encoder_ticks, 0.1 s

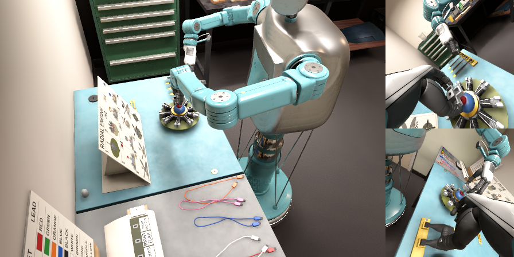R joints 26 62 -28 120 87 -68 -38, 376 -241 112, 0 0 -100, 26 97 0, 21, tips 17 21 107, 17 71 107, 6 44 74. L joints 92 21 -101 95 91 -40 -8, 449 -45 140, -1 -3 -100, -18 98 -2, 49, tips 15 -14 125, 21 -78 125, 4 -78 125. Torso joints 335. Base. Camera 509 935 962, -9 -69 -72, -99 11 2
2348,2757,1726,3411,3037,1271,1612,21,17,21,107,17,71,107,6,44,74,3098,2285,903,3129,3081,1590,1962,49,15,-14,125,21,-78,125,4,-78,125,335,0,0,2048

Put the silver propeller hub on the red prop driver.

2349,2757,1726,3410,3037,1270,1612,22,17,21,107,17,72,107,6,44,74,3081,2280,893,3116,3071,1605,1954,34,15,-28,123,20,-68,124,4,-74,124,335,0,0,2048
